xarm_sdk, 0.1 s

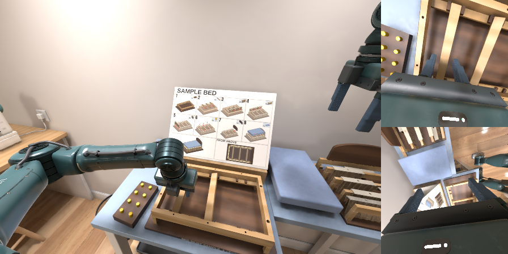R 548 -257 350, 0 -1 -100, -100 0 0, 110. L 425 145 83, 29 1 -96, 4 -100 0, 41. Base. Head 16 29. Camera 117 25 502, 84 24 -48, 27 -96 0
right.set_servo_cartesian([548.5, -257.5, 349.8, -179.9, -0.3, -89.8])
right.set_gripper_position(850)
left.set_servo_cartesian([424.9, 144.7, 83.5, -179.9, -17.0, 2.0])
left.set_gripper_position(314)
base.move(0.0, 0.0, 0.0)
head.move(15.6, 28.7)

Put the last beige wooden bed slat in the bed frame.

right.set_servo_cartesian([548.2, -257.8, 350.1, -179.9, -0.3, -89.8])
left.set_servo_cartesian([426.2, 145.7, 123.4, -180.4, -17.0, 1.6])
left.set_gripper_position(385)
base.move(-0.1, 0.0, 0.0)
